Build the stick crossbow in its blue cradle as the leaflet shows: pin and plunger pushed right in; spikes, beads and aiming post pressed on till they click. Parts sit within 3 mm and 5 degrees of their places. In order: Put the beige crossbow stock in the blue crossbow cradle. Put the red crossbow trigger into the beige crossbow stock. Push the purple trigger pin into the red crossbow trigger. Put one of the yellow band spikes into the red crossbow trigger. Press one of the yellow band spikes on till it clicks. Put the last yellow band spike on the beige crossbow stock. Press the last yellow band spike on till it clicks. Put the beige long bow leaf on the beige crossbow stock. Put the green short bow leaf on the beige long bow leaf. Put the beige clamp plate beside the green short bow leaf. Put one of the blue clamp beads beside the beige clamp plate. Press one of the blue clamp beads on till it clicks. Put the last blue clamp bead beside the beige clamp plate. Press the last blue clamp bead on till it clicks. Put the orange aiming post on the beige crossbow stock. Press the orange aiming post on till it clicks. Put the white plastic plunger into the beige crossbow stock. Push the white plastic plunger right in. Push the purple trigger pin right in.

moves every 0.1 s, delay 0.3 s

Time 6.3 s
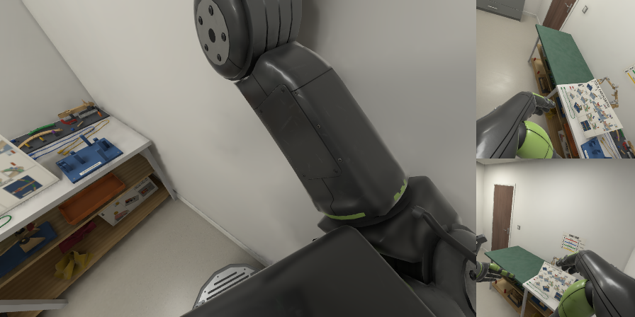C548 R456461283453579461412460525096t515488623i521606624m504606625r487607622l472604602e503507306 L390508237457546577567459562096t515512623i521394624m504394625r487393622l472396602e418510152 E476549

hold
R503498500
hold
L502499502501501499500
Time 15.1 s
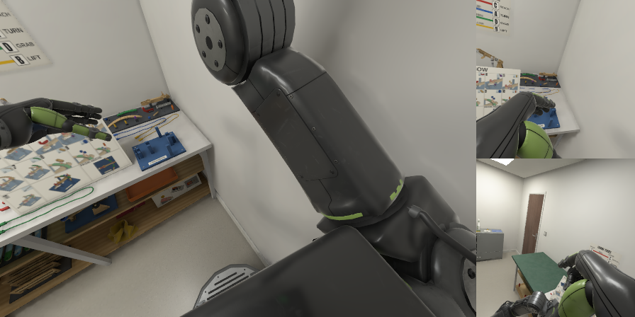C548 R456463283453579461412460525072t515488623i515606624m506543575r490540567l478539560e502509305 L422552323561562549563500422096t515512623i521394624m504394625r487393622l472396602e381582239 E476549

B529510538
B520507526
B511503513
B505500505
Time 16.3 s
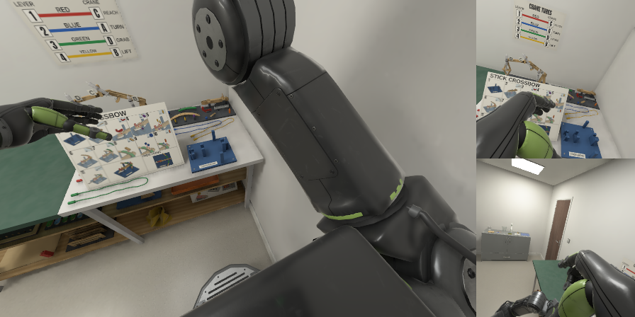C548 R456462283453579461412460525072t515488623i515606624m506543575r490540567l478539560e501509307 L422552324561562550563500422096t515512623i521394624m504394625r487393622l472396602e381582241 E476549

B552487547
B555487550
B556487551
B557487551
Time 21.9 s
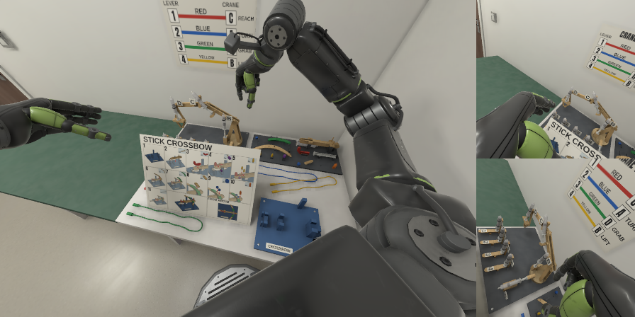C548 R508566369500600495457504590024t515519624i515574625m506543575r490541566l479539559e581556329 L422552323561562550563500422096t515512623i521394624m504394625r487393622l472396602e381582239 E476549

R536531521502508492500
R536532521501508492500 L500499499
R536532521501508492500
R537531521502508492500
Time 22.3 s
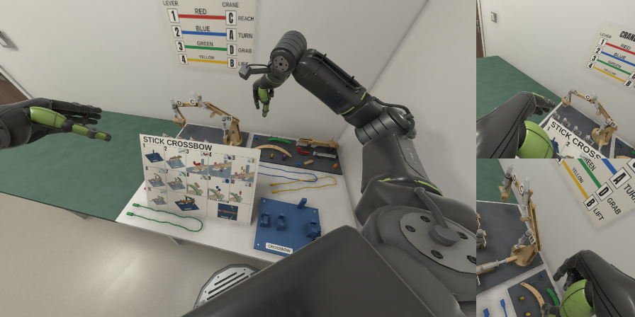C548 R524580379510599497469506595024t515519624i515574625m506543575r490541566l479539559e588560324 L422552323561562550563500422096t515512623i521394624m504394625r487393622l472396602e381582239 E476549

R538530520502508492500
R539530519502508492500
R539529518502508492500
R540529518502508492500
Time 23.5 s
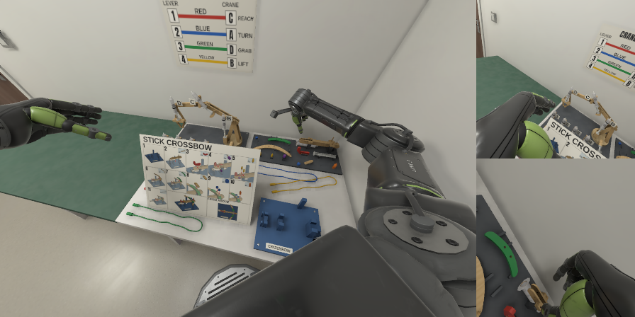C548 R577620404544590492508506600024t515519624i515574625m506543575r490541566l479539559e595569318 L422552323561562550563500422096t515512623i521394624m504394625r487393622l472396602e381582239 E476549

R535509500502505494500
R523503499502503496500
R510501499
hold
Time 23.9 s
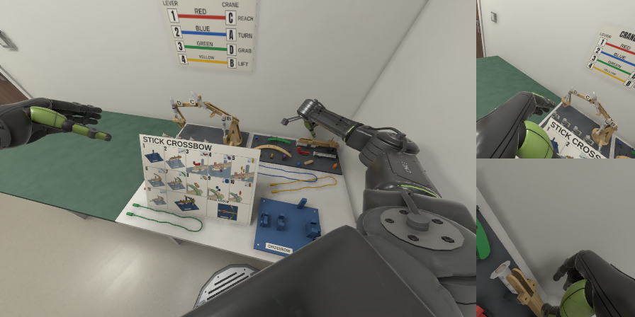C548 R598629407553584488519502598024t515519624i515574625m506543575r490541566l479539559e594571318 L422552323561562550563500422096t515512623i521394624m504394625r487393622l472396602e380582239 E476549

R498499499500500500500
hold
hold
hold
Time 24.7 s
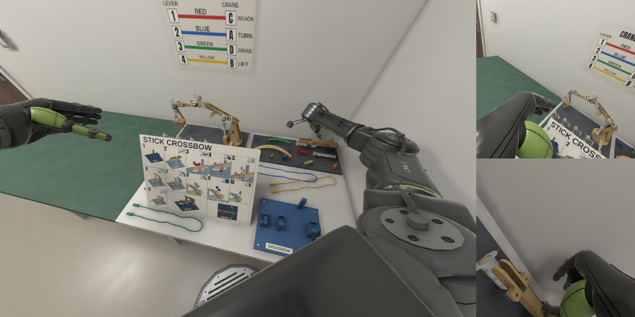C548 R604630407556582488522500598024t515519624i515574625m506543575r490541566l479539559e594572318 L422552323561562550563500422096t515512623i521394624m504394625r487393622l472396602e380582239 E476549

hold
R500503496
R501508493499501500500
R503511491
R503513490499501500500
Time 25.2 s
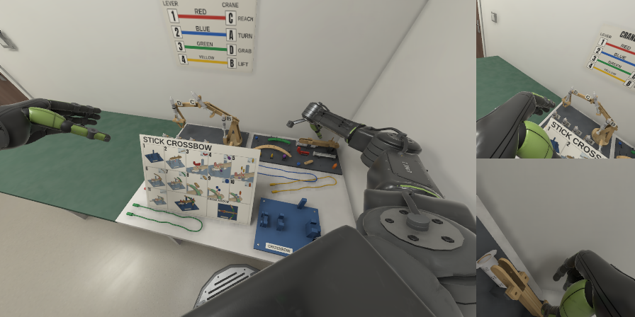C548 R604630407556582488522500598024t515519624i515574625m506543575r490541566l479539559e595571317 L422552323561562550563500422096t515512623i521394624m504394625r487393622l472396602e380582239 E476549

R504512492
R503510495
R503509496
R503508497
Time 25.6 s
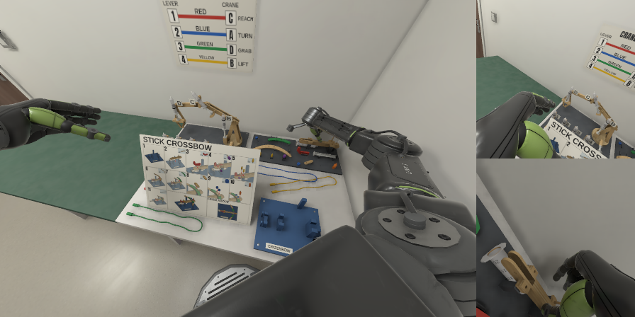C548 R605635404556582486523501597024t515519624i515574625m506543575r490541566l479539559e595573316 L422552323561562550563500422096t515512623i521394624m504394625r487393622l472396602e380582239 E476549

R503507498
R502505498
R500502498
hold
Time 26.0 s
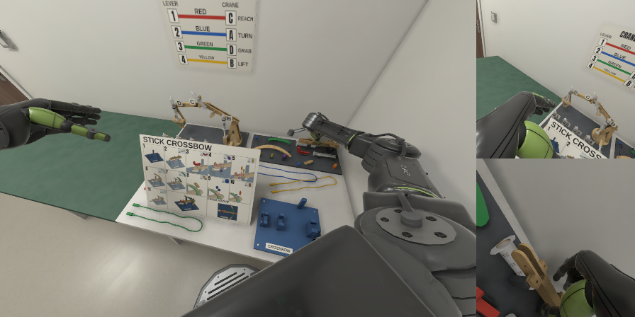C548 R607639402556582485523502597024t515519624i515574625m506543575r490541566l479539559e596575315 L422552323561562550563500422096t515512623i521394624m504394625r487393622l472396602e380582239 E476549

hold
R500498499
Rt500506500i500496500
R500498500
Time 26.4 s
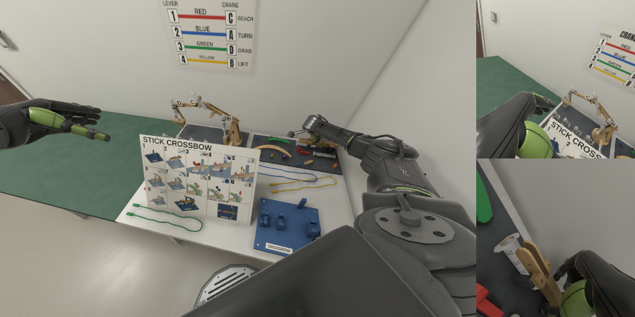C548 R608641402556582485523502597024t515519624i515574625m506543575r490541566l479539559e595575315 L422552323561562550563500422096t515512623i521394624m504394625r487393622l472396602e380582239 E476549

Ri500496500
Rt500504500i500496500
Rt500504500
Rt500504500i500496500
Rt499504500i499496500
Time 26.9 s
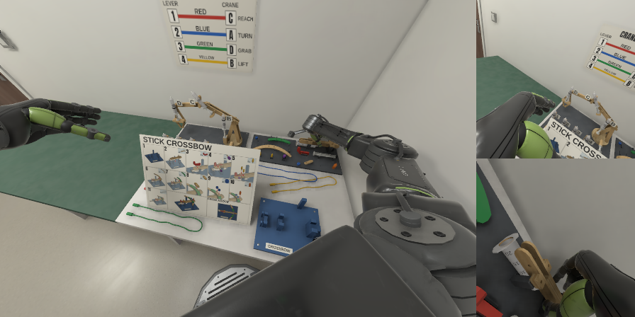C548 R608641402556582485523502597017t515525624i516570625m506543575r490541566l479539559e595575316 L422552323561562550563500422096t515512623i521394624m504394625r487393622l472396602e380582239 E476549

Rt500504500
Rt500504500i500496500
Rt500504500i500495500
Rt500502500
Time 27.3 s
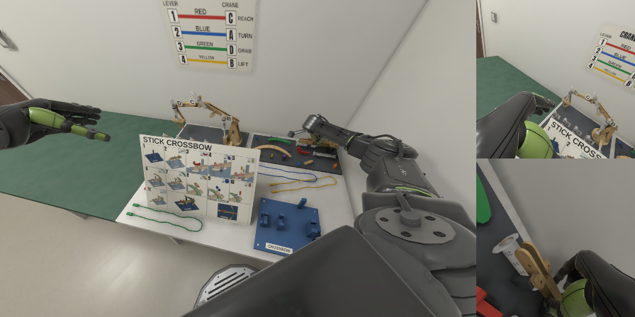C548 R608641402556582485523502597009t515530624i515565625m506543575r490541566l479539559e595575316 L422552323561562550563500422096t515512623i521394624m504394625r487393622l472396602e380582239 E476549

Ri500499500
Rt501513496i502488496m500500498r500500499l500500499
Rt502525490i504477490m500500497r500500497l500500498
Rt504532485i506470485m500500497l501500497
Rt504530486i506471486m500500497r500500497
Rt504531486i506471486m500500497r500500497l501501497
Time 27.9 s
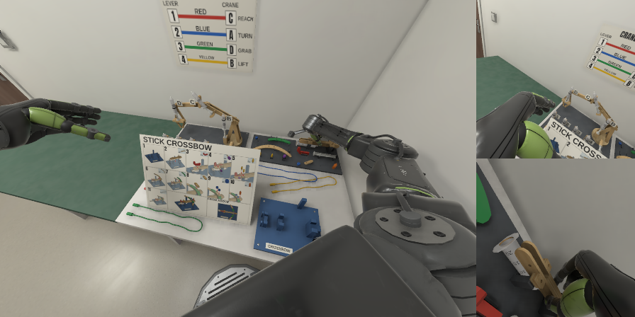C548 R608641402556582485523502597004t515533624i515561625m506544574r490540565l479539559e595575316 L422552323561562550563500422096t515512623i521394624m504394625r487393622l472396602e380582239 E476549

Rm500500497
Rm500500497r500500497l500500498e498505500
Rm500500497l500500498e497511498
Rm500500497r500501497l500500498e496515497
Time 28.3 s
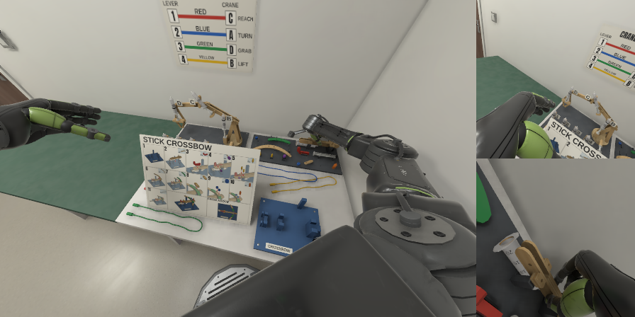C548 R608641402556582485523502597003t515535624i515561625m507544570r490540561l479540555e595575316 L422552323561562550563500422096t515512623i521394624m504394625r487393622l472396602e380582239 E476549

Re495516497
Rm500500497l500501499e495515496
Rr499501499l500501499e494515497
Re492516497
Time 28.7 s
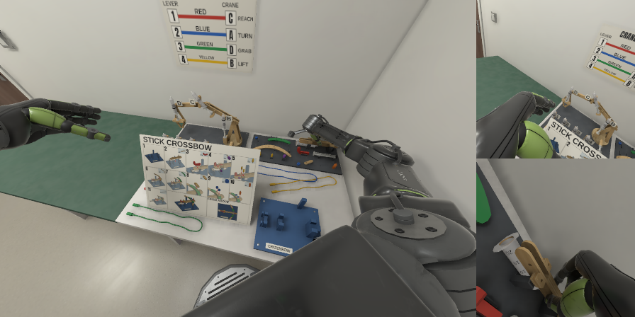C548 R608641402556582485523502597003t515534624i516561625m507544566r490541558l479540553e594579314 L422552323561562550563500422096t515512623i521394624m504394625r487393622l472396602e380582239 E476549

R500498499m500501499r500501499l500501499e491516497
Re490516497
Re489516498
Re488516498
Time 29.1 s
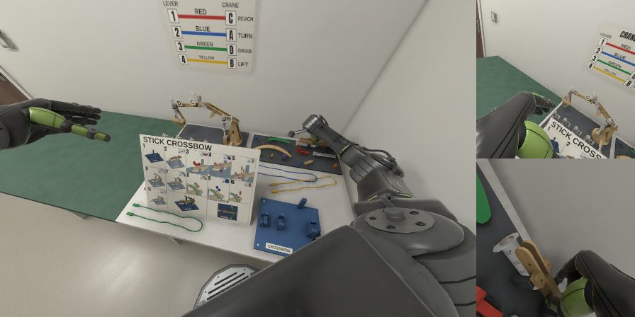C548 R608641402556582485523502597003t515534624i516561625m507544564r490542557l478541552e592586312 L422552323561562550563500422096t515512623i521394624m504394625r487393622l472396602e380582239 E476549

R500498499500501500500e486516498
Re485514499
Re486512499
R500498498
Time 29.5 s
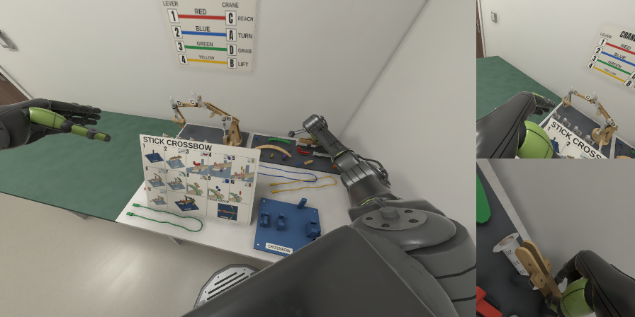C548 R608641403555582485523502597003t515534624i515561625m507545563r490542556l478542551e588592311 L422552323561562550563500422096t515512623i521394624m504394625r487393622l472396602e380582239 E476549

hold
hold
hold
R499496499
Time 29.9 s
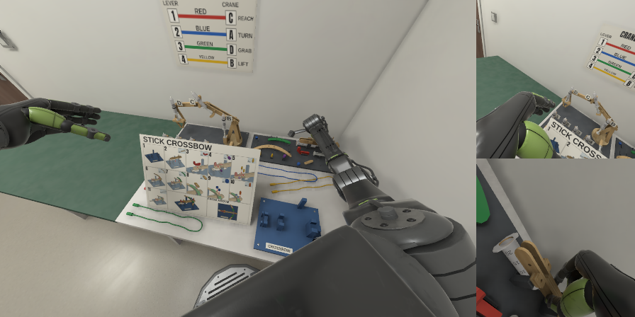C548 R608641402555582485524502597003t515534624i515561625m507545563r490542556l478542551e584597310 L422552323561562549563500422096t515512623i521394624m504394625r487393622l472396602e380582239 E476549

R499494499
R499490499
R500486499
R500483499501500500500
R498481499501499500500
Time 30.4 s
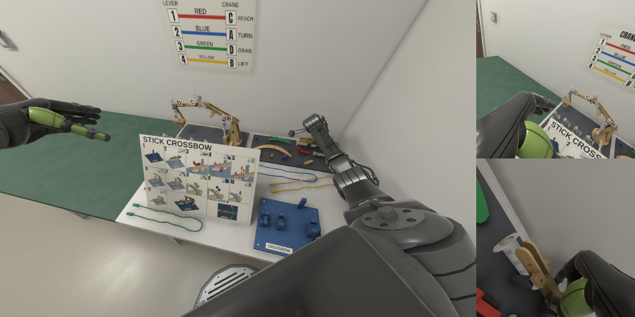C548 R608640402555582485523502597003t515534624i515561625m507545563r490542556l478542551e584597310 L422552323561562550563500422096t515512623i521394624m504394625r487393622l472396602e380582239 E476549

R490481497500497500500
R480482495500495500500
R468481493501492500500
R459479491501488500500
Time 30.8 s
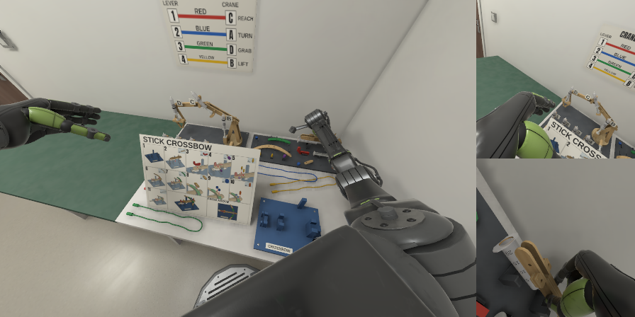C548 R607634403555582486523501597003t515535624i515561625m507545563r490542556l478542551e585596310 L422552323561562550563500422096t515512623i521394624m504394625r487393622l472396602e380582239 E476549

R455475490500487500500
R455471490500487500500
R456468491500486500500
R457467492500486500500
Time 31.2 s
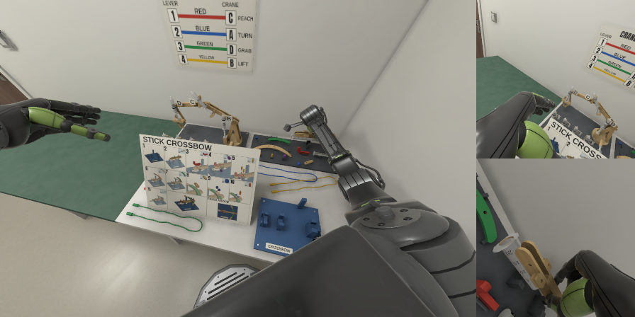C548 R595626401557582494510500599003t515535624i515561625m507545563r490542556l478542551e587597308 L422552323561562549563500422096t515512623i521394624m504394625r487393622l472396602e380582239 E476549

R460465492501487500500
R465466492501488500500
R475472494500490500500
R485480496500494500500
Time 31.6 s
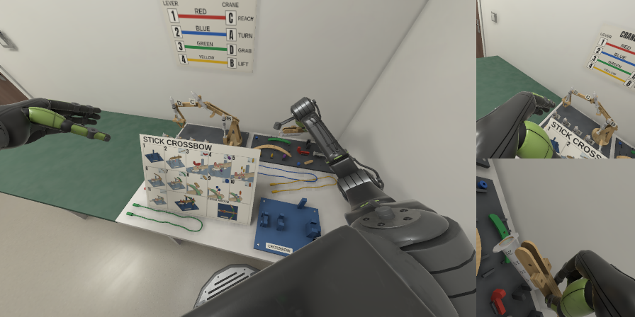C548 R576614398557582506490500599003t515535624i515561625m507545563r490542556l478542551e586597308 L422552323561562549563500422096t515512623i521394624m504394625r487393622l472396602e380582239 E476549

R494489498500497500500
hold
hold
hold
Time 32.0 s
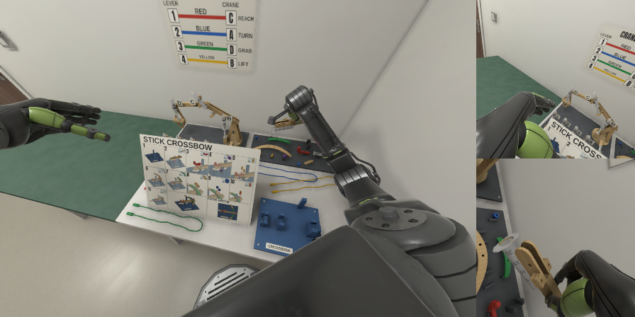C548 R565602396556582515476499597003t515535624i515561625m507545563r490542556l478542551e584595312 L422552323561562550563500422096t515512623i521394624m504394625r487393622l472396602e381582239 E476549

hold
hold
R500499499
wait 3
B497505495
B492514487
L498499496 B487524478
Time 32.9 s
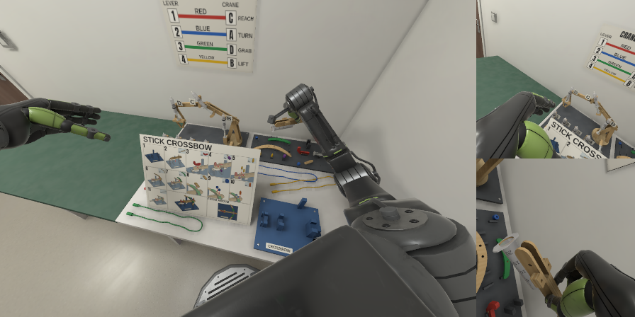C548 R564602396556582515475499597003t515534624i515561625m507545563r490542556l478542551e584595312 L422552323561562550563500422096t515512623i521394624m504394625r487393622l472396602e380582239 E476549

B482532471
B477541464
B474548457
B471553452
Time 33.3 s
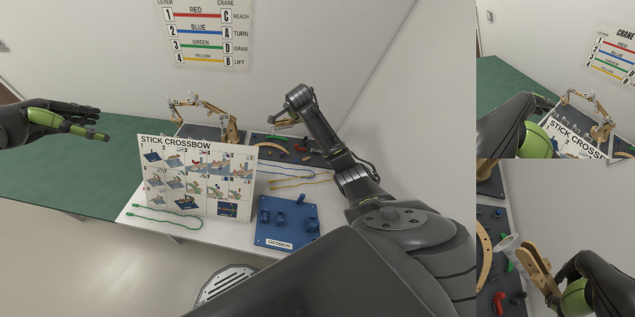C548 R564602395555582515475500597003t515535624i515561625m507545563r490542556l478542551e583595310 L421552322561562549563500422096t515512623i521394624m504394625r487393622l472396602e379582237 E476549

B470556449
B469558447
B469559447
B470557448
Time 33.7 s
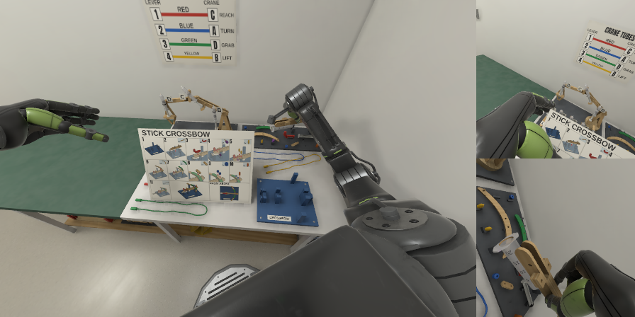C548 R564602396556582515475499597003t515535624i515561625m507545563r490542556l478542551e584595312 L421552323561562550563500422096t515512623i521394624m504394625r487393622l472396602e380582238 E476549

B471554451
B474549456
B477542462
B481534469
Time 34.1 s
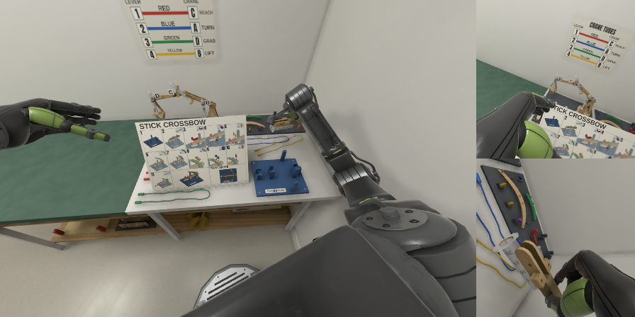C548 R564602396556582516475499597003t515534624i515561625m507545563r490542556l478542551e584595312 L421552323561562550563500422096t515512623i521394624m504394625r487393622l472396602e380582239 E476549

B486525477
B491516485
hold
hold
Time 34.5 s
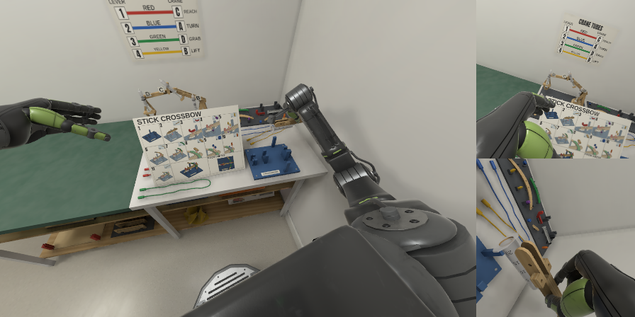C548 R564601397556582516475499597003t515534624i515561625m507545563r490542556l478542551e585595313 L422552324561562550563500422096t515512623i521394624m504394625r487393622l472396602e381582240 E476549

hold
R496504497 B500501499
R487508492
R477516487
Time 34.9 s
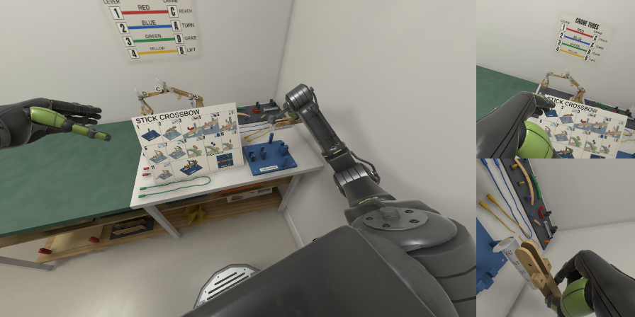C548 R564602397556582515475499597003t515534624i515561625m507545563r490542556l478542551e585595312 L422552324561562550563500422096t515512623i521394624m504394625r487393622l472396602e381582240 E476549

R470523485500500500500
R468529485
R469530487
R476528489
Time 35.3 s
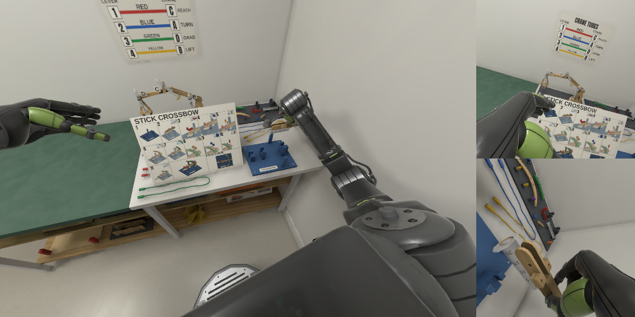C548 R559606394556582515475499597003t515534624i515561625m507545563r490542556l478542551e582598311 L422552323561562550563500422096t515512623i521394624m504394625r487393622l472396602e380582239 E476549

R485523492
R493516495500500501500
R498509498
R500504499
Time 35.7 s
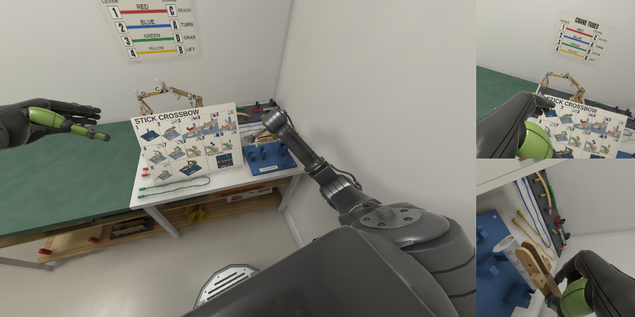C548 R547619389556582515475499597003t515535624i515561625m507545563r490542556l478542551e576605307 L422552323561562549563500422096t515512623i521394624m504394625r487393622l472396602e381582239 E476549

hold
hold
hold
R499502500
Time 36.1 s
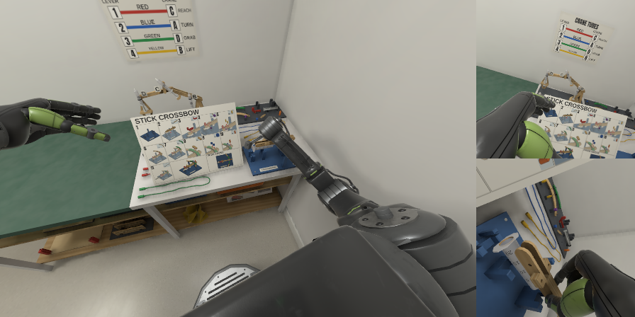C548 R545625388555582515475499597003t515534624i515561625m507545563r490542556l478542551e575607306 L422552323561562550563500422096t515512623i521394624m504394625r487393622l472396602e380582239 E476549

R498505502499501499500
R498507502
R498506502
hold
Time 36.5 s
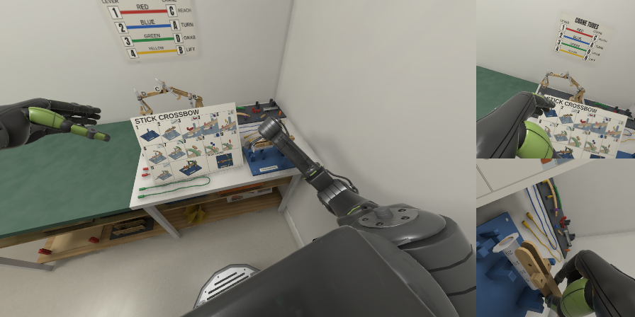C548 R544626388555582515475500597003t515534624i515561625m507545563r490542556l478542551e575607306 L422552323561562550563500422096t515512623i521394624m504394625r487393622l472396602e381582239 E476549

hold
hold
R500502499
R500505499500501500500
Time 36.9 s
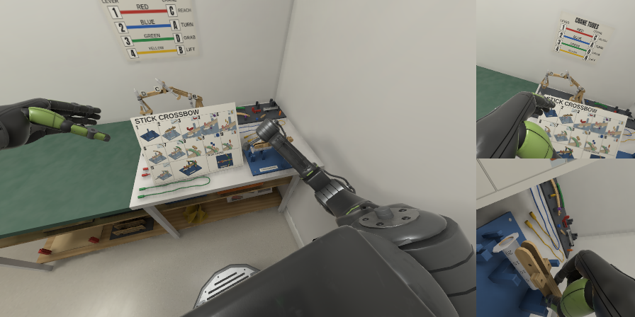C548 R544628389556582514476500597003t515534624i515561625m507545563r490542556l478542551e573608306 L422552323561562550563500422096t515512623i521394624m504394625r487393622l472396602e381582239 E476549

R500507498
R500508498500500500500
R500509499
R500509499
R500507499
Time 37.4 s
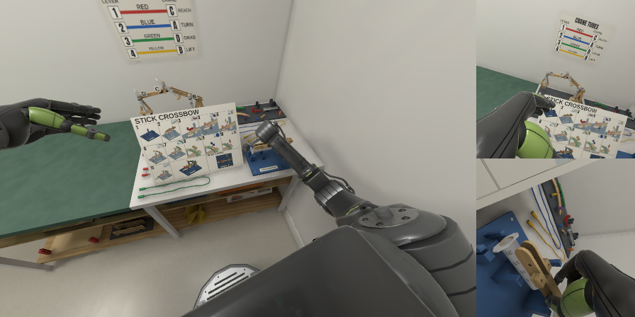C548 R544630389556582513476501597003t515534624i515561625m507545563r490542556l478542551e573608305 L422552323561562550563500422096t515512623i521394624m504394625r487393622l472396602e381582239 E476549

R501505499
R500503499
R500500499
hold
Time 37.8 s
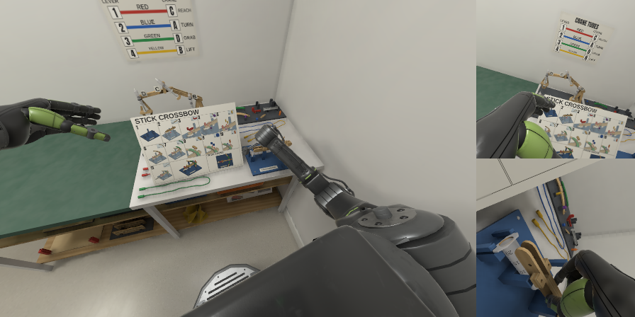C548 R544635389556582513476501597003t515534624i515561625m507545563r490542556l478542551e573609304 L422552323561562550563500422096t515512623i521394624m504394625r487393622l472396602e381582239 E476549

hold
Rt502516495i502485495
Rt500501500i500500501
Rt500498500i500502500
Rt500496500i500504500
Rt500491499i500507499m500500502r500499502l500499501
Ri500507500m500500504r500499504l501497503
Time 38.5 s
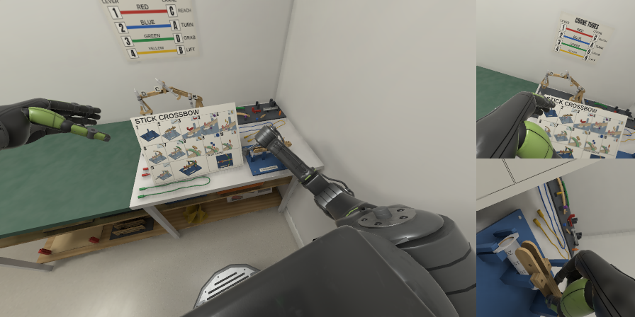C548 R544635389556582513476500597005t515534624i515562625m507545563r490542556l478542551e573610304 L422552323561562550563500422096t515512623i521394624m504394625r487393622l472396602e381582239 E476549

Rt500495500i500503500m500500506l500498505
Rm499500506r500499506l500499503
Rm499500505l500500502
Rm500499504r500499505l501500502
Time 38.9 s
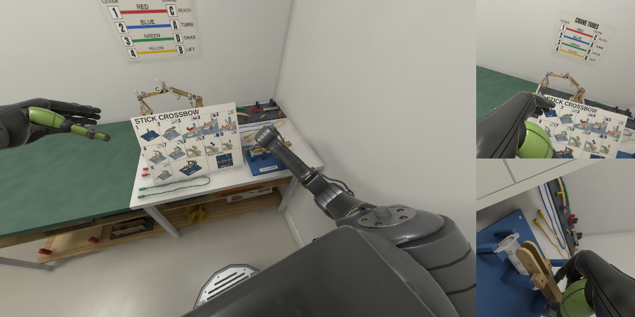C548 R544636389556582513476501597016t515526624i515569625m507545565r490541558l478540552e573610304 L422552323561562550563500422096t515512623i521394624m504394625r487393622l472396602e381582239 E476549

Rm500499503r500500502
R500499500m500500502r500500502l500500502
R499497500m500500501l500500502
R498494499m500500501
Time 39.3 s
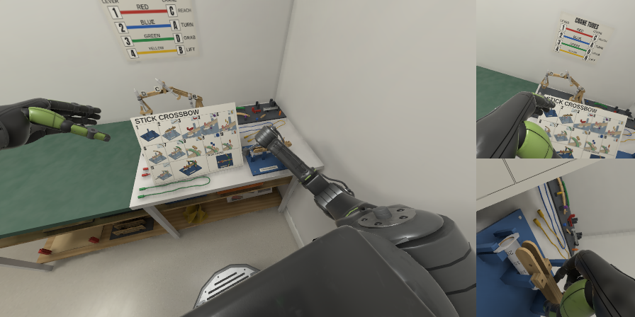C548 R544636389556582513476501597018t515524624i515569625m506544572r490540565l479539557e573610304 L422552323561562550563500422096t515512623i521394624m504394625r487393622l472396602e381582239 E476549

R496488498l500500502
R494482497l500500501
R497477499500501500500
R503474503500502500500
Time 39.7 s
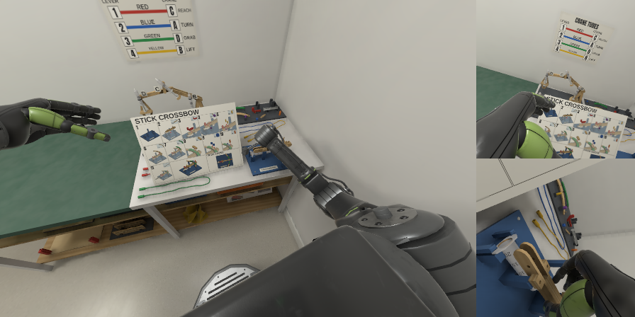C548 R543634389556582513476501597017t515524624i515569625m506544574r490540566l479539559e573609304 L422552323561562550563500422096t515512623i521394624m504394625r487393622l472396602e381582239 E476549

R515476510500504500500
R530482518500506500500
R541489523500508500500
R546495526500509500500
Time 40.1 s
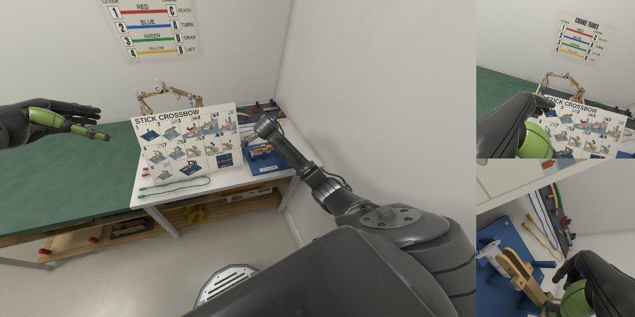C548 R543625390556582512478500598017t515524624i515569625m506543574r490540566l478539560e571607307 L422552323561562550563500422096t515512623i521394624m504394625r487393622l472396602e381582239 E476549

R546499526501509500500
R544504525501508500500
R537507520501507500500
R525507514501505500500
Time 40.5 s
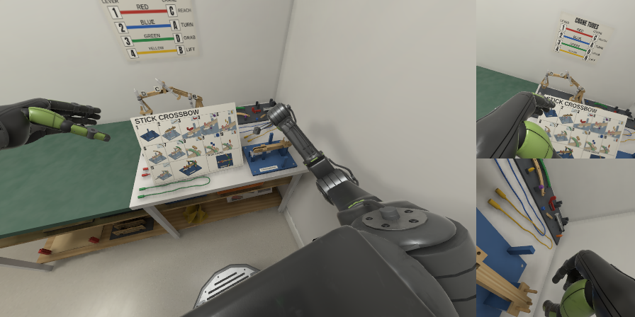C548 R561621400557582505490501600017t515524624i515569625m506543574r490540566l478539560e574602312 L422552323561562550563500422096t515512623i521394624m504394625r487393622l472396602e380582239 E476549

R513505507501503500500
hold
R501499499
hold
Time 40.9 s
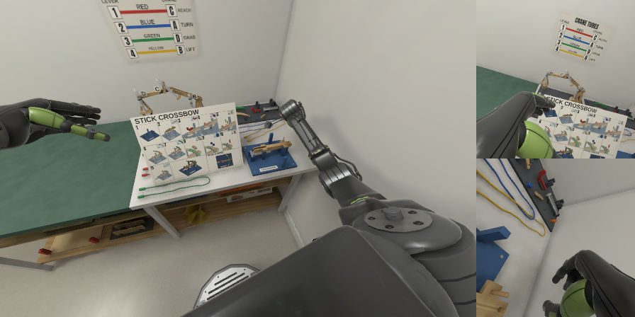C548 R574624408557582500500500600017t515524624i515569625m506543574r490540566l478539560e575598314 L422552323561562550563500422096t515512623i521394624m504394625r487393622l472396602e380582239 E476549

hold
B502497502
B507491506
B515483512
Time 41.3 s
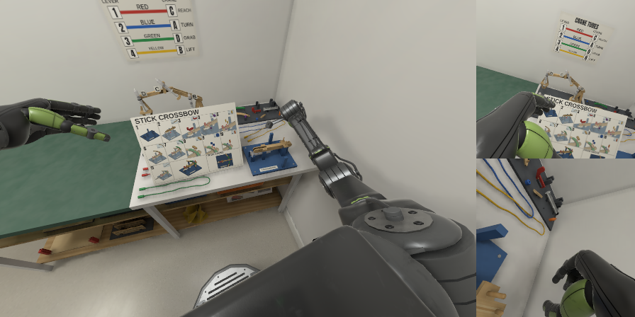C548 R575625408557582500500500600017t515524624i515569625m506543574r490540566l478539560e575598315 L422552323561562550563500422096t515512623i521394624m504394625r487393622l472396602e380582239 E476549

B524474518
B532466523
R502503503499500500500 B537461527
R501501502 B541457530
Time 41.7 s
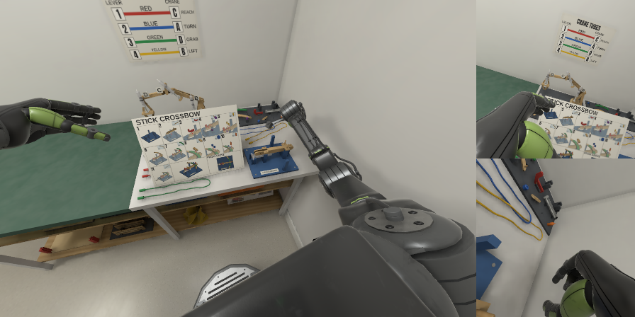C548 R575624409557582501500499600017t515524624i515569625m506543574r490540566l478539560e575598314 L421552324561561550563500422096t515512623i521394624m504394625r487393622l472396602e380582240 E476549

B544454532
B545453533
B543454532
B541457530
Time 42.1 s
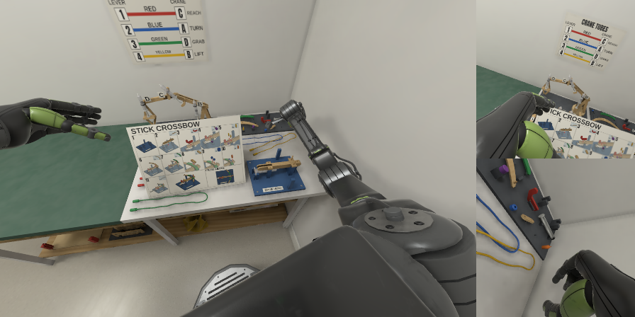C548 R575625409557582500500500600017t515524624i515569625m506543574r490540566l478539560e574598311 L421552323561562550563500422096t515512623i521394624m504394625r487393622l472396602e379582238 E476549

B537462526
B530468522
B523475517
B515483512
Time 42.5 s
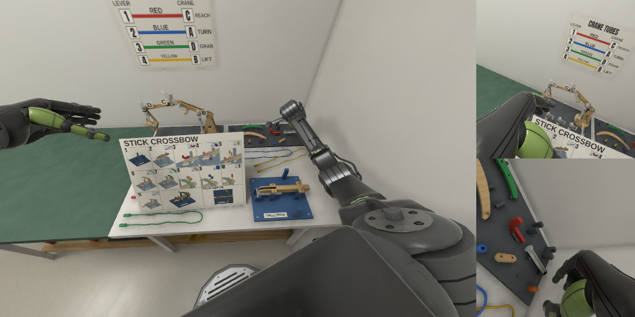C548 R575625408557582500500500600017t515524624i515569625m506543574r490540566l478539560e574598310 L421552323561562549563500422096t515512623i521394624m504394625r487393622l472396602e379582237 E476549

B507492506
hold
hold
hold
